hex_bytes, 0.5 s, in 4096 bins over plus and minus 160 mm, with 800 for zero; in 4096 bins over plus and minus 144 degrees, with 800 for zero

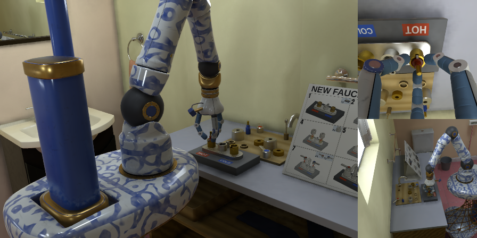R 85 455 1224, -1 100 6, -22 -6 97, 27, tips 0 -22 146, 19 11 146, -18 11 147. Base. Camera 539, -2 30 95, 100 7 0

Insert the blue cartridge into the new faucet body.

7F4813700800800800D388008267FC7E97F07FA8157F4809800800800
